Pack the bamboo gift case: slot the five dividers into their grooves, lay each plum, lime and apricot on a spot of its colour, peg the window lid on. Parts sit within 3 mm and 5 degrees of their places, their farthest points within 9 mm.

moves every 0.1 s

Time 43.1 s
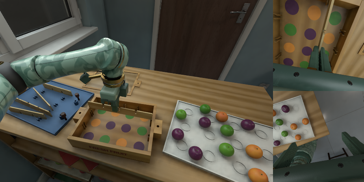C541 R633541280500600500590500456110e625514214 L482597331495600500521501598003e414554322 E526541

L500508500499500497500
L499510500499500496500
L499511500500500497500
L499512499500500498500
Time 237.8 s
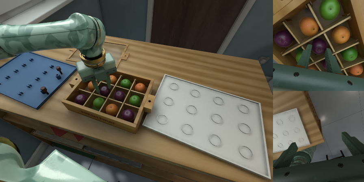C553 R633537282500600500590500456110e625510216 L471599326500600499590501544033e399548316 E526552

hold
hold
L499499499501500500497
hold
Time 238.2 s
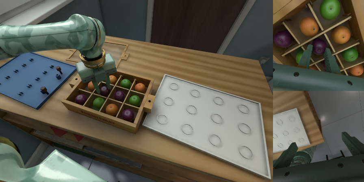C553 R633537282500600500590500456110e625510216 L470600326500600500590500544030e399548316 E526552

L500500500500500500497
L500500500
L500500499500500500497
hold
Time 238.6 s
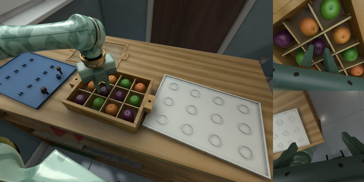C553 R633537282500600500590500456110e625510216 L470600326500600499590500544024e399548316 E526552

hold
hold
L500495500
L499489498
L498483491
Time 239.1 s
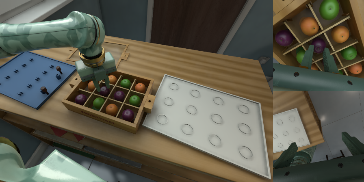C553 R633537282500600500590500456110e625510215 L470597326500600499590500544024e399547316 E526552

L495482483500502500505
L492489475500504500500
L491498471500505500500
L493504477
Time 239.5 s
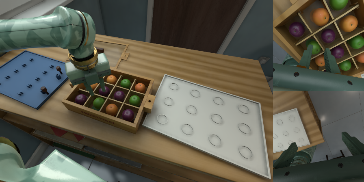C553 R633537282500600500590500456110e625510216 L467593316500600500592500539029e395544314 E526552

L497506487499501500500
L499504495
hold
hold
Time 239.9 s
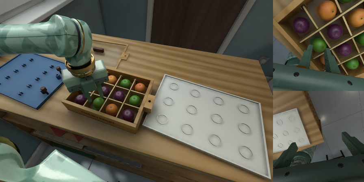C553 R633537282500600500590500456110e625510215 L467594313500600499592500539029e394544313 E526552

L499504501500496500500
L498507502500492500500
L498507501500491500500
L499506500500493500500
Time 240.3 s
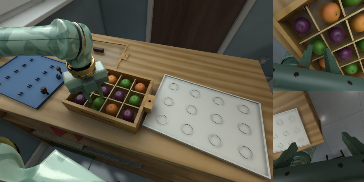C553 R633537282500600500590500456110e625510215 L466597313500600499588500547029e394545313 E526552

L499505500
L499504500
L498501499
L497499497
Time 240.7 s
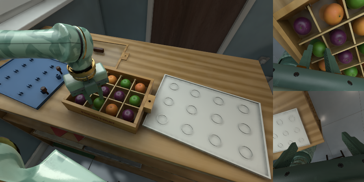C553 R633537282500600500590500456110e625510215 L466599313500600499587501550029e393546312 E526552

L496499497
L495499497
L495499497
L495499497
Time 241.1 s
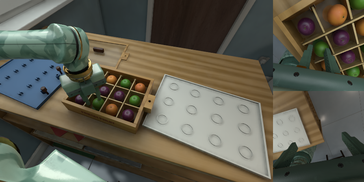C553 R633537282500600500590500456110e625510216 L464598312500600499587500550029e391545310 E526552

L495500497
L495500497
L497498499
L499495500
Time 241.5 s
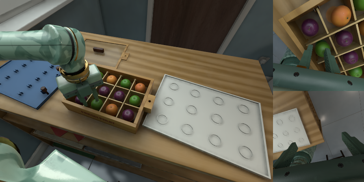C553 R633537282500600500590500456110e625510216 L462598311500600499587500549029e390544309 E526552

hold
hold
hold
hold
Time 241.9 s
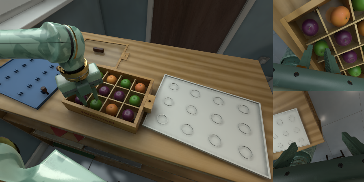C553 R633537282500600500590500456110e625510216 L462597312500600499587500549029e390544309 E526552

hold
hold
hold
hold
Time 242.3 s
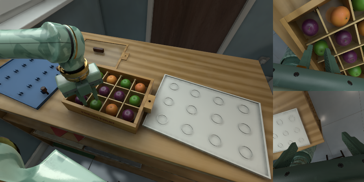C553 R633537282500600500590500456110e625510216 L462597312500600499587500549029e390544309 E526552

hold
L501499499500494500500
L503499499500488500505
L504500500500484500500
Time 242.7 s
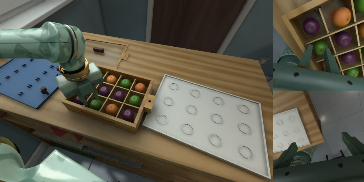C553 R633537282500600500590500456110e625510216 L463597311500600499582501557032e390544310 E526552

L504500500500482500500
L504500499500482500500
L504500499500483500500
L503502500500485500500
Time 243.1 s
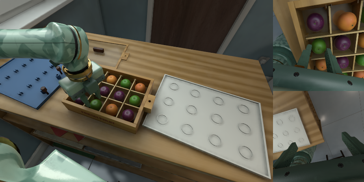C553 R633537282500600500590500456110e625510216 L464597311500600499564501577034e392544311 E526552

L502504500500489500500
L501505499500494500500
L500505499
L500503499
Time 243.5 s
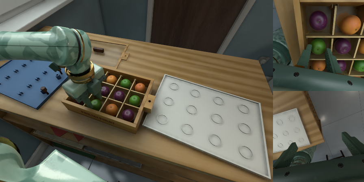C553 R633537282500600500590500456110e625510216 L465599311500600499556501583034e393545312 E526552

hold
hold
L500500500500500500497
hold
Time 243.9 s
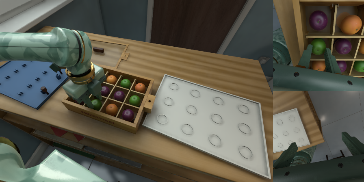C553 R633537282500600500590500456110e625510216 L465600311500600499556501583031e393545312 E526552

L500500500500500500497
hold
L499500499500500500497
hold
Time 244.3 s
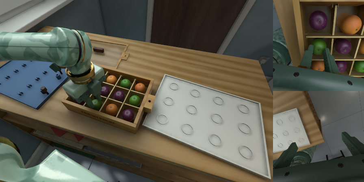C553 R633537282500600500590500456110e625510216 L465599311500600499556501583026e393545312 E526552

hold
L500500500
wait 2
L500495500
L500488499
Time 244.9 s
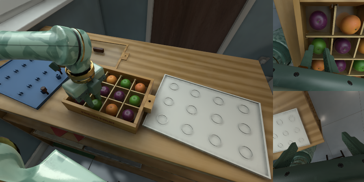C553 R633537282500600500590500456110e625510215 L465598311500600499556501583025e393545312 E526552

L498483503500503500500
L496483510500507500508
L493488517500511500500
L491495522500515500500
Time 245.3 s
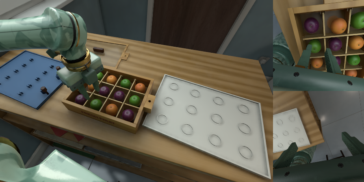C553 R633537282500600500590500456110e625510216 L463592317500600499566501575033e391542311 E526552

L491499523501517500500
L491500524501517500500
L491501522500517500500
L493501519500517500500
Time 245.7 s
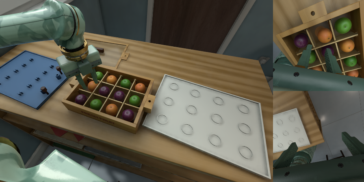C553 R633537282500600500590500456110e625510215 L459593327500600499583501556033e390543309 E526552

L494503515501513500500
L496505511501506500500
L497505506
hold
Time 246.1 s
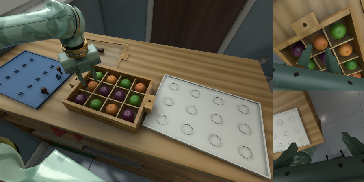C553 R633537282500600500590500456110e625510215 L458595331500600499588501548033e389543309 E526552

hold
L500500500
L500503500500501500500
L500506499
L499507499
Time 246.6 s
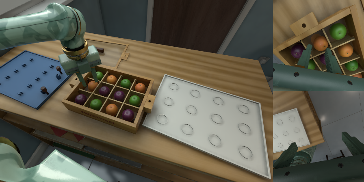C553 R633537282500600500590500456110e625510216 L458596331500600499588501548033e389544309 E526552

L499506499500501499500
L499505500
L499503500500500500500
L498501499
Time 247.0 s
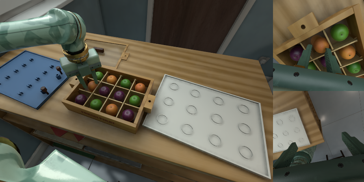C553 R633537282500600500590500456110e625510216 L458599331500600499588500547033e389544308 E526552

L497500497
L495499497
L495498497
L495499497
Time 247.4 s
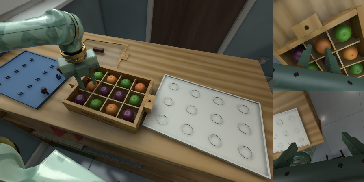C553 R633537282500600500590500456110e625510216 L456598330500600499588500547033e387544307 E526552

L495500497
L495500497
L495499497
L497497498
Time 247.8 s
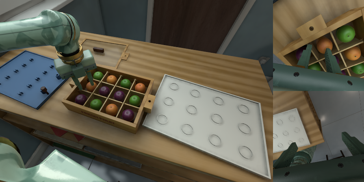C553 R633537282500600500590500456110e625510216 L454598329500600499588500547033e385543305 E526552

L499496499
L500497500
L500498500
hold
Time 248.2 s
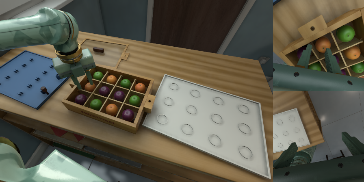C553 R633537282500600500590500456110e625510216 L454597329500600499588500547033e385542304 E526552

hold
hold
hold
hold
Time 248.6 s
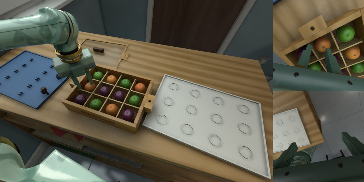C553 R633537282500600500590500456110e625510216 L454597329500600499588500547033e385542305 E526552

hold
hold
L500491500
L499483502500499500503
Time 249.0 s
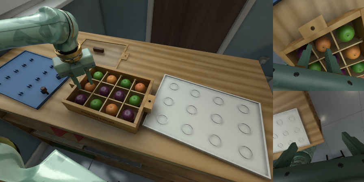C553 R633537282500600500590500456110e625510215 L454596329500600499588500547033e385542305 E526552

L499480512500496500500
L499481523500493500500
L499490537500488500500
L498499547500484500500
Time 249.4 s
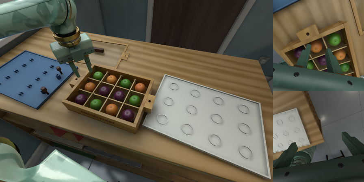C553 R633537282500600500590500456110e625510216 L453589339500600499582500557036e388542308 E526552

L498503552501482500500
L498503553501482500500
L498503553501482500500
L497504554501481501500
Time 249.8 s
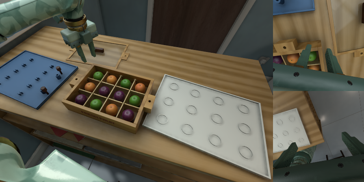C553 R633537282500600500590500456110e625510216 L453590362501600499564501577036e398544316 E526552

L497504554501481501500
L498504554501482500500
L498504550501482500500
L498505544501482500500
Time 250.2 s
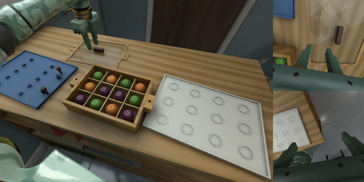C553 R633537282500600500590500456110e625510215 L452592385500600498541502591036e414546325 E526552

L498510538502486501500
L499516532502491501500
L499519520502495500500
L499518510
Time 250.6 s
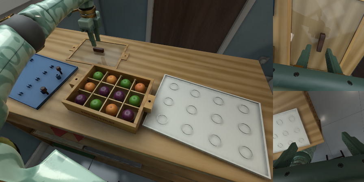C553 R633537282500600500590500456110e625510215 L452598398501600499526501597036e429546330 E526552

L499511504501500501500
L499504501
L500500500
hold
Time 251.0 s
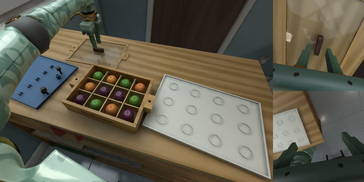C553 R633537282500600500590500456110e625510215 L452601400500600499526501597036e431547330 E526552

L500500500
L500504499
L500508499
L499512499
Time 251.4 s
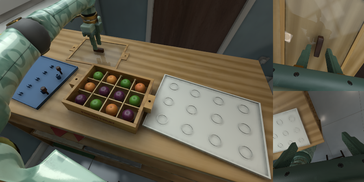C553 R633537282500600500590500456110e625510216 L451604400500600500526501597036e431548330 E526552

L500514499
L500512499
L500509500
L500505500
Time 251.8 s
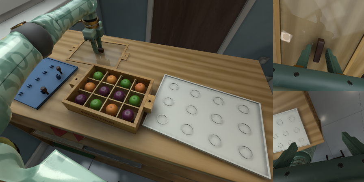C553 R633537282500600500590500456110e625510215 L451609399500600499526501596036e432551330 E526552

hold
hold
hold
L500499500500500500464
hold
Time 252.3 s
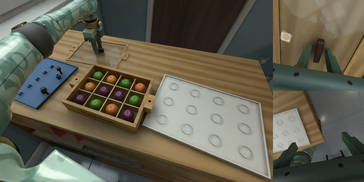C553 R633537282500600500590500456110e625510216 L452609400500600499526501597019e432551330 E526552

L500499499
hold
hold
hold
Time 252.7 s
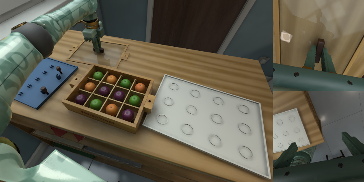C553 R633537282500600500590500456110e625510215 L452609399500600499526501596015e432551330 E526552

L500491500
L500481500
L499465499e493482501
L500453496
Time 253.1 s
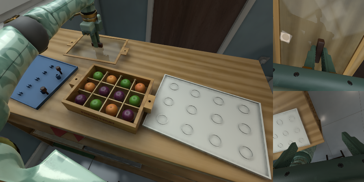C553 R633537282500600500590500456110e625510215 L451599399499600500526501597015e431547330 E526552

L504453485
L509461472500501500500
L513477461
L516491452499502500500
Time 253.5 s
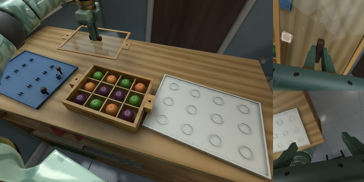C553 R633537282500600500590500456110e625510215 L456586386499600501527500596015e419542327 E526552

L517500448499503500500
L518501448
L518501448499502499500
L518501448
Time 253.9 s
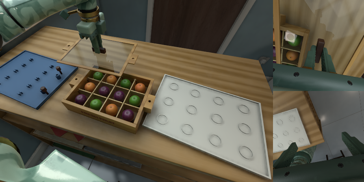C553 R633537282500600500590500456110e625510215 L464586364500600501530499595015e407542322 E526552

L518501448498502500500
L518500448499503500500
L518500449
L518501448499502500500
